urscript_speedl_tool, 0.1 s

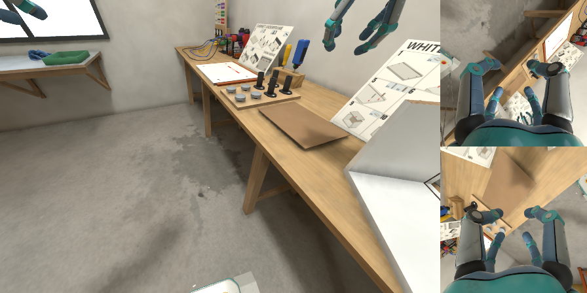R 243 35 342, 16 93 33, -96 23 -18, 50, tips 0 -32 123, 32 0 123, 0 32 123, -32 0 123. L -266 -19 289, 23 78 58, -60 -36 71, 61, tips 0 37 123, 37 0 123, 0 -37 124, -37 0 123. Base. Head -15 42. Camera 323, 0 67 74, 100 0 0

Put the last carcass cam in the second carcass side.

speedl(in_tool([0.004, -0.001, -0.003, 0.00, 0.00, 0.00]), a=5) # right
rq_move(153) # right
set_thumb([0.000, 0.000, 0.000]) # right
set_index([0.000, 0.000, 0.000]) # right
set_middle([0.000, 0.000, 0.000]) # right
set_ring([0.000, 0.000, 0.000]) # right
speedl(in_tool([0.000, -0.003, -0.004, 0.00, 0.00, 0.00]), a=5) # left
rq_move(132) # left
set_thumb([0.000, 0.000, 0.000]) # left
set_index([0.000, 0.000, 0.000]) # left
set_middle([0.000, 0.000, 0.000]) # left
set_ring([0.000, 0.000, 0.000]) # left
set_base([-0.263, 0.000, 0.00])
set_head([0.00, 0.00])
